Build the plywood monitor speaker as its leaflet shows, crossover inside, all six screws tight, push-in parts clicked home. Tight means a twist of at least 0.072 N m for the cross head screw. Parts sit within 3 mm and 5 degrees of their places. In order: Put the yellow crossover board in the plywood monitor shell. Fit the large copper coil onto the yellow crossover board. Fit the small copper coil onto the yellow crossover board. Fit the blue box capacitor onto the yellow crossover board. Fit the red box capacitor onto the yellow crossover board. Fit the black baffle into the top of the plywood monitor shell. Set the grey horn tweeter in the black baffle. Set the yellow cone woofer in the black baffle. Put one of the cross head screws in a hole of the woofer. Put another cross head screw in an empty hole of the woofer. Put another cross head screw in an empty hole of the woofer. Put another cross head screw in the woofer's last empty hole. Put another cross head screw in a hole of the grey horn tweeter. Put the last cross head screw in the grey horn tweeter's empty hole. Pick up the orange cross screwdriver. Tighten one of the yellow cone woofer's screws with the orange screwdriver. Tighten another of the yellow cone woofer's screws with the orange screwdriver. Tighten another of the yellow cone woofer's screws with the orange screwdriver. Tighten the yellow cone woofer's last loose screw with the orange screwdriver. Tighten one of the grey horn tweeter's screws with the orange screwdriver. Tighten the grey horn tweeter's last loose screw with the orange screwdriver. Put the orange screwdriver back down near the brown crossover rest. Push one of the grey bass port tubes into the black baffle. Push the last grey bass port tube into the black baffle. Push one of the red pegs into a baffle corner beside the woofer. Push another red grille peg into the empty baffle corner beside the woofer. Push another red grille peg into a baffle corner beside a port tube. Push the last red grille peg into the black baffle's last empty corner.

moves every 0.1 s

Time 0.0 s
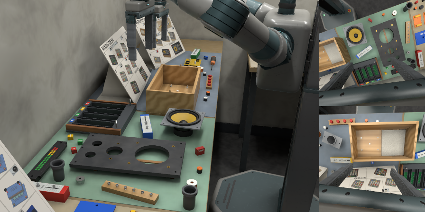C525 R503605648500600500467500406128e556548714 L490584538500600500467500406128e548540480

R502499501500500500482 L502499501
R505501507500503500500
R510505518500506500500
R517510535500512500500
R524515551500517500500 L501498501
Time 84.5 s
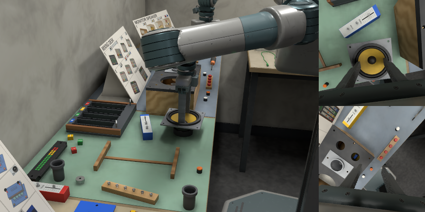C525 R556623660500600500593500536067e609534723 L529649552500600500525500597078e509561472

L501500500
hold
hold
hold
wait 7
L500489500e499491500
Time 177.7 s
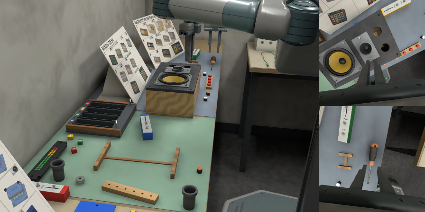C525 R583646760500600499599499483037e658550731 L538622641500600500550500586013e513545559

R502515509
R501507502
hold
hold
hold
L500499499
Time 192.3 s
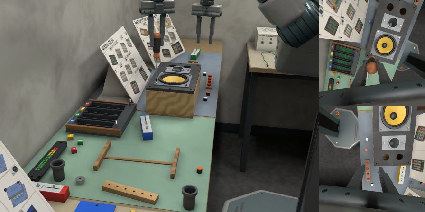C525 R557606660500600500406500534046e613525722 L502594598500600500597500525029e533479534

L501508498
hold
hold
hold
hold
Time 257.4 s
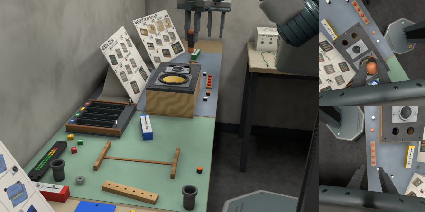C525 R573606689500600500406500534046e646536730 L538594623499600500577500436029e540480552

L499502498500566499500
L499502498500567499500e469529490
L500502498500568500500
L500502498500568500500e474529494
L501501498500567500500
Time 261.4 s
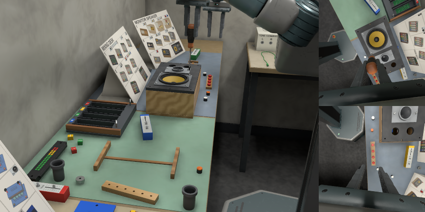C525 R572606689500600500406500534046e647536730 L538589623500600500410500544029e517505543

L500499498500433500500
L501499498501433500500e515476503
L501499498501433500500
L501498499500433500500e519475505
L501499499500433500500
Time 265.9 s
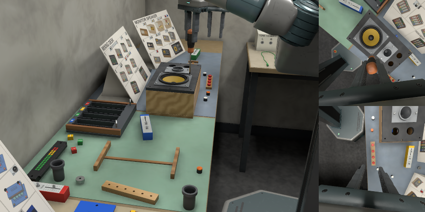C525 R572606689500600500406500534046e646536730 L538595624501600500435501576029e512517543

L500501498500567502500e495517503
L500501498500567502500
L499501498501568501500e496516503
L499500498500564501500
L499500498500546501500
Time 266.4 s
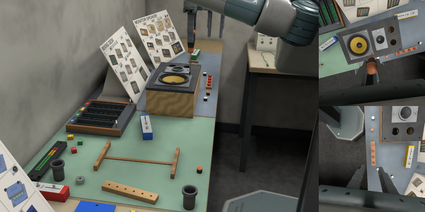C525 R572606689500600500406500534046e646536730 L538595624501600500538500593029e510524543

hold
hold
hold
hold
L499489498
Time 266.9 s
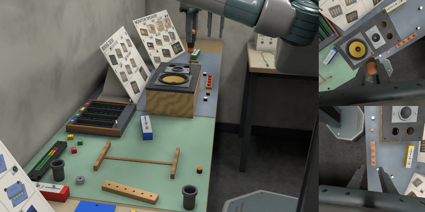C525 R572606689500600500406500534046e646536730 L538595624501600500556500583029e509526543

L499479498500497501500
L500478499500478501500e506480500
L502487499500457501500e506480500
L502495499500441501500e506481500
L501498498500435500500e506483499
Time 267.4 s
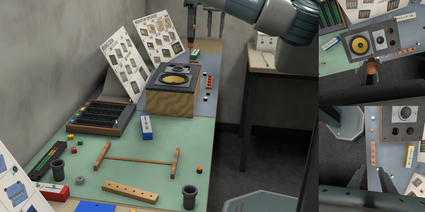C525 R572606689500600500406500534046e647536730 L538589624500600500519500598029e511519543

L500499498501434500500
L500499498500433500500e506484499
L501499499500433500500e508481501
L501498499500433500500
L501499499500433500500e510479501
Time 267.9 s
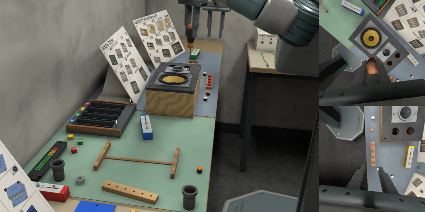C525 R572606689500600500406500534046e647536730 L538589624500600500427500569029e514510543

L501498499500433500500
L501499498500433500500
L501498498500433500500e512478502
L501499498500433500500
L500498499500433500500e516475504
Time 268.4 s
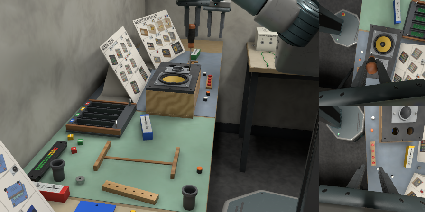C525 R572606689500600500406500534046e647536730 L538589624500600500401500485029e520501543

L501499499500433500500
L501498499501433501500e519475505
L501499498501433501500e521476506
L500499498500433500500
L500499498500433500500e524476509
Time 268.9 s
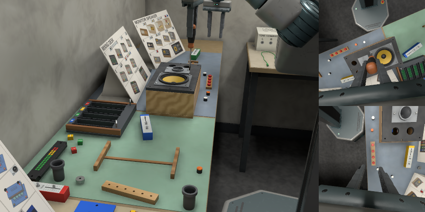C525 R572606689500600500406500534046e646536730 L538589624500600500469500405029e528490545

L500498499500433500500
L501498499500433500500e529474512
L501499499501433500500
L501498499501433501500
L501499498500437501500e531480514
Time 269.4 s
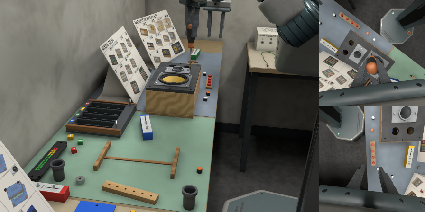C525 R572606689500600500406500534046e646536730 L538589624500600500564500423029e540479550

L500498498500456500500
L500499498500477500500
hold
hold
hold
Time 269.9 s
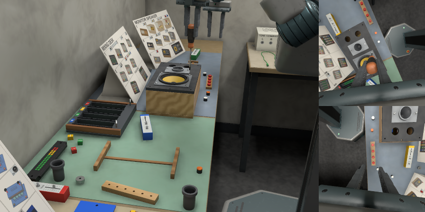C525 R572606689500600500406500534046e646536730 L538589623500600500589500454029e546475552

L501507499e493508503
L501515499e486514504
L501518499e486515505
L500513499e490511505
L500507499
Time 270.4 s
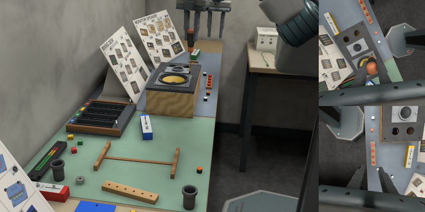C525 R572606689500600500406500534046e646536730 L538594624500600500589500454029e542478553

L501502498501503500500
L501501498501522501500
L501501498501543500500
L500501499500560500500e470525490
L499501499500566499500
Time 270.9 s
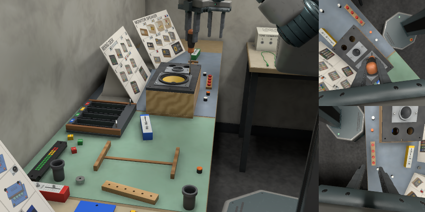C525 R573606689500600500406500534046e646536730 L538595624499600500563500423029e536483551

L499501498500567499500e470529491
L500501498500567500500
L501501498500567500500
L500501498500568500500e476530495
L500501498500568500500
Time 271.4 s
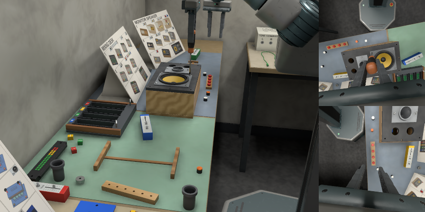C525 R572606689500600500406500534046e647536730 L538595624500600500479500402029e525494546

L500501498500568500500e481528497
L500501498500568500500
L500501498499568500500e484527499
L500501498499567501500
L500501497500567501500e488524501
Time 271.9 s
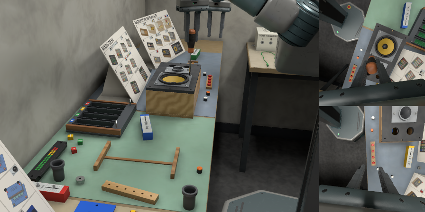C525 R572606689500600500406500534046e647536730 L538595624501600501406501466029e517505544

L500501497500568501500
L499501497500568501500e490523501
L499501498499568501500
L499501498499568501500e493520503
L499501498500568501500
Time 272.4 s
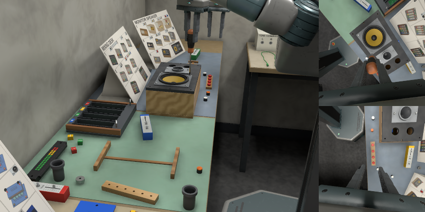C525 R572606689500600500406500534046e646536730 L538595624501600500428501569029e513515543

L499500497500568502500
L499500498500567502500e495518503
L499500498500567502500
L499500498500567501500e496516503
L499500498500564501500
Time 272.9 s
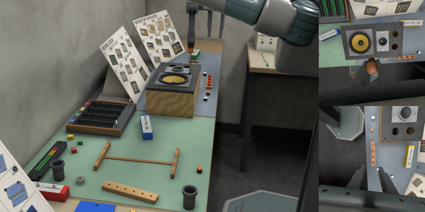C525 R572606689500600500406500534046e646536730 L538595624501600500509500600029e510523543

L499500498500546501500
hold
hold
hold
hold
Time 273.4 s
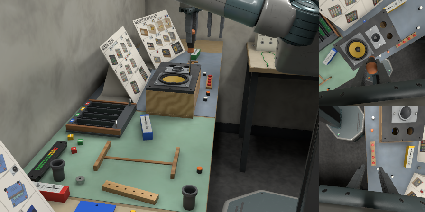C525 R572606689500600500406500534046e646536730 L538595624501600500556499583029e509526543

L500489499
L500479499500497502500e505483500
L500478499500478502500e506479500
L502487498500457501500e506480499
L502495498500440500500e505484499
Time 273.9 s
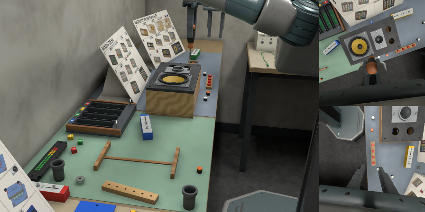C525 R572606689500600500406500534046e647536730 L538590624500600500528500596029e511520543

L501498498500435500500e506483499
L500499499501433500500
L501499499500433500500e507482500
L501499499500433500500
L501498499500433500500e509480501
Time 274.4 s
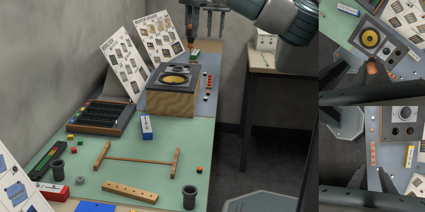C525 R572606689500600500406500534046e647536730 L538589624500600500434500575029e514512543

L501499498500433500500
L501498498500433500500e511478501
L501499498500433500500
L500498499501433500500e514476502
L500499499501433500500
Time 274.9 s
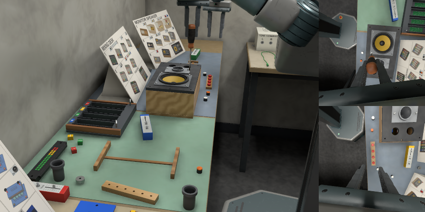C525 R572606689500600500406500534046e647536730 L538590624500600500401500485029e519502543

L500498499500433500500e516476504
L501499498500433500500
L501498498500433500500e520475507
L501499498500433500500
L501498499500433500500e523475508
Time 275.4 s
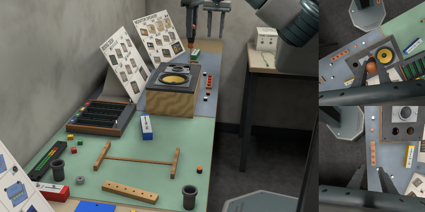C525 R572606689500600500406500534046e646536730 L538590624500600500451500413029e527491545

L501498499500433500500
L501498499500433500500e527475510
L501499498500433500500
L500499498500434501500
L500499498500434501500e532478514
